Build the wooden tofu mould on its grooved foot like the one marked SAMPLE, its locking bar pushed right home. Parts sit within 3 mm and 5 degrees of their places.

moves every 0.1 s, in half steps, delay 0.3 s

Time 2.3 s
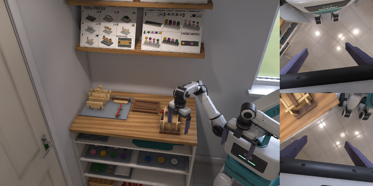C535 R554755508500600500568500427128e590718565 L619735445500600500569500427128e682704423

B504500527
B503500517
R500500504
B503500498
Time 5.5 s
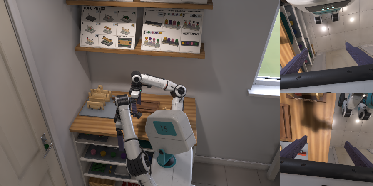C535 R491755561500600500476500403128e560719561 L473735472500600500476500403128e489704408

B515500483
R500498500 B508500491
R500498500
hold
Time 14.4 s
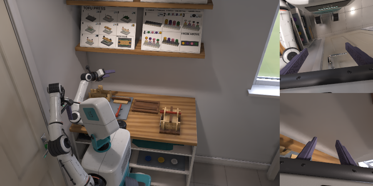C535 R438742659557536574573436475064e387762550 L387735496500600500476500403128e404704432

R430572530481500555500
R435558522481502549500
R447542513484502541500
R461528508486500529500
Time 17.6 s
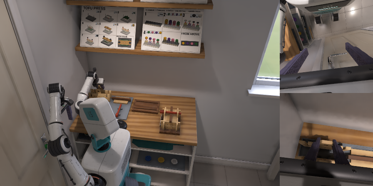C535 R410785673510582557599500483040e394752564 L387735496500600500476500403128e404704432

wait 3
R500478500
R506458498
R535452492496500502500
R567458488494500502500
R597472484494500502500
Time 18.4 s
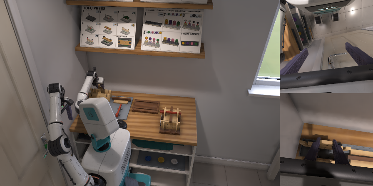C535 R411781673510582556599500483040e395750564 L387735496500600500476500403128e404704432

R613482481494500504500
R619490479492500504500
R621494479492502502500
R621498481492502500500
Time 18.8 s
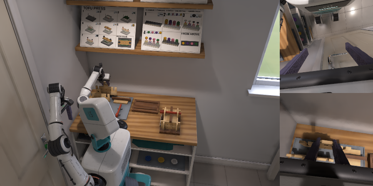C535 R426775670508584553599501483040e399743566 L387735496500600500476500403128e404704432

R621498481492500502500
R621500479492500502500
R622502477492502502500
R621502479492502502500
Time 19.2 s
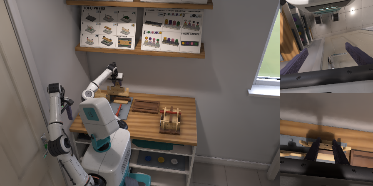C535 R456773665507588547599502483040e410732573 L387735496500600500476500403128e404704432

R621502481492500502500
R621502481494500502500
R621506479494502502500
R617510479494502500500
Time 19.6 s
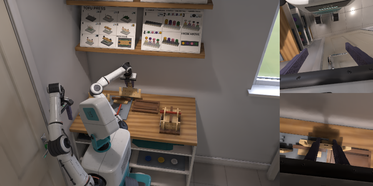C535 R482774660505591542599503483040e425725581 L387735496500600500476500403128e404704432

R605514482494500500500
R573522488496500500500
R538526494498502500500
R514516499
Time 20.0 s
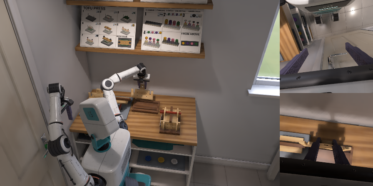C535 R505776656504593538598503483040e440722586 L388735496500600500476500403128e404704432

R504506498
hold
hold
R498498500498500500500
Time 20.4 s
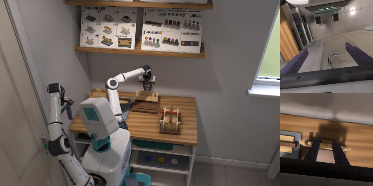C535 R513780655504593536598503482040e448723589 L387735496500600500476500403128e404704432

hold
R500502498500500500500
R498508492
R499512490
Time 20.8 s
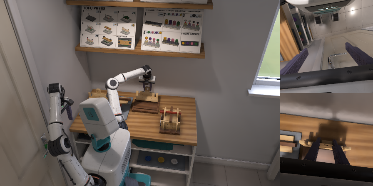C535 R513780655504593535598503482040e448723589 L387735496500600500476500403128e404704432

R500512494
R504510498
R504508500500500498500
R504506500500500496500
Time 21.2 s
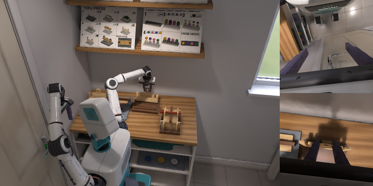C535 R513782653504593536598503482040e447723589 L387735496500600500476500403128e404704432

R500502502498500496500
R500502500500500496500
R500502498504500496500
R498500494512500497500
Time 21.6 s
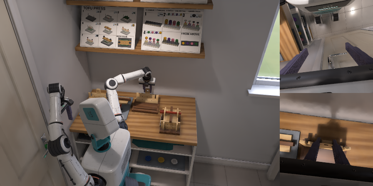C535 R513783654506593536598501482040e446723590 L387735496500600500476500403128e404704432

R497498486520500495500
R495500480526500496500
R493502476528500496500
R495504482520500497500
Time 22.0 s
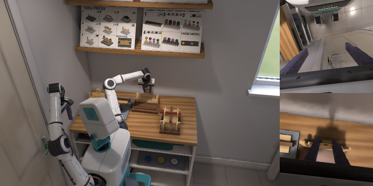C535 R513783652508590544598500482040e441721586 L388735496500600500476500403128e404704432

hold
R500502498
hold
R500500498
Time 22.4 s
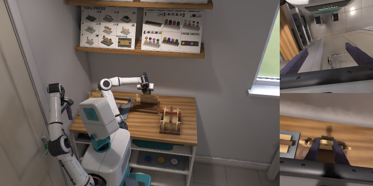C535 R512784649510582557598500482040e437718580 L387735496500600500476500403128e404704432

R500500500500500500524
hold
hold
hold
hold
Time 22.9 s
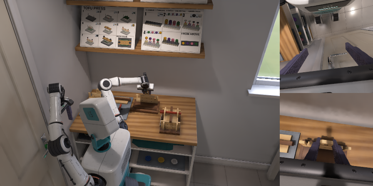C535 R512784649511582557598500482040e437717580 L387735496500600500476500403128e404704432

hold
hold
hold
R500474500
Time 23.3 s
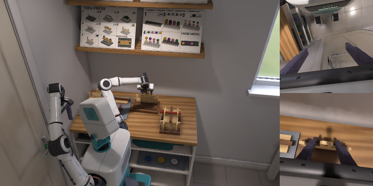C535 R512784649510582557598500482064e437717580 L387735496500600500476500403128e404704432

R496446500
R476436503
R452442505
R417462509
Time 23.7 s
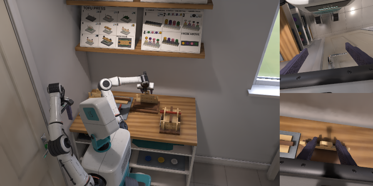C535 R511778649510582557598500482064e436717579 L388735496500600500476500403128e404704432

R387482511
R375496513
R375498513
R375498513
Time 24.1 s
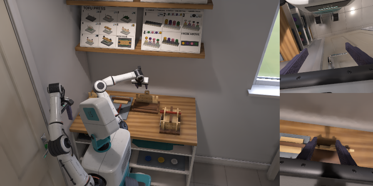C535 R498770650511582557598500482064e428718575 L388735496500600500476500403128e404704432

R375500513
R375500513
R375500513
R377500513500498502500
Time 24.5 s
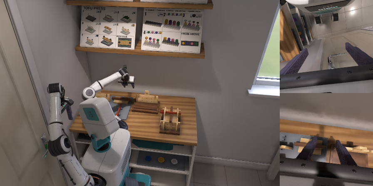C535 R467769653511582557598499481064e407729564 L387735496500600500476500403128e404704432

R377500513
R377502513
R375502513500498500500
R379504511
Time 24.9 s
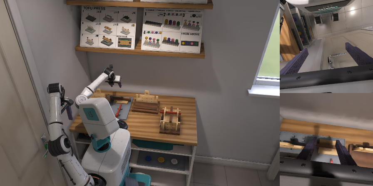C535 R444769656511582557598500482064e399736558 L387735496500600500476500403128e404704432

R389506512500498502500
R417512507
R452514505
R478508503
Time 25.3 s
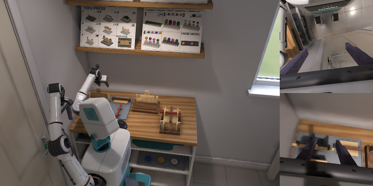C535 R417770659511582557598499482064e393744554 L387735496500600500476500403128e404704432

R494502502
hold
hold
R502516500
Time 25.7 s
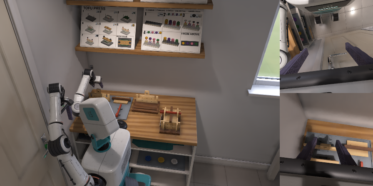C535 R408772660510582557599500483064e392748553 L387735496500600500476500403128e404704432

R502534500
R500546500
R500546500
R500540500
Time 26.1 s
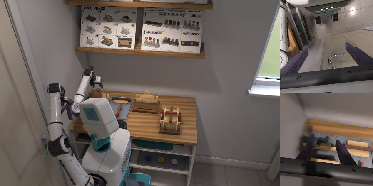C535 R408774660509582557599500483064e391748553 L388735496500600500476500403128e404704432

R500532500
R500518500
hold
hold
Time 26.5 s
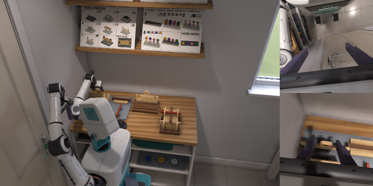C535 R408784660509582557599500483064e389754551 L387735496500600500476500403128e404704432

R500500500498500500460
R500500500498500500460
R500500500500500500460
hold
R500500500500500500460
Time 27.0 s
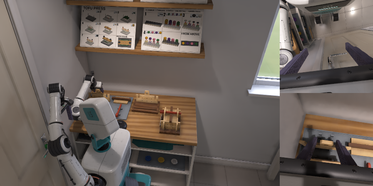C535 R408785660509582556599500483064e389754552 L387735496500600500476500403128e404704432

R500500500500500500490
R500500500500500500490
R500500500500500500490
hold
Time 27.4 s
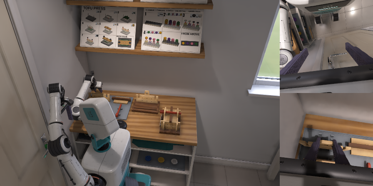C535 R408785660509582556599500483040e389754552 L387735496500600500476500403128e404704432

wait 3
R500480500
R506460498
R535456490498500500500
R567466482496500502500
R596476474494500502500
R612486468492500502500
